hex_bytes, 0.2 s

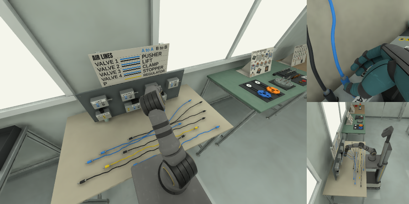R -13 659 607, 23 80 55, -80 47 -36, 23, tips 13 21 104, 20 57 105, 5 57 105. Base. Camera 760, 0 72 69, 100 0 0

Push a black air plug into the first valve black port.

85D7766BB822854906B45800800800800800800800800800800800800
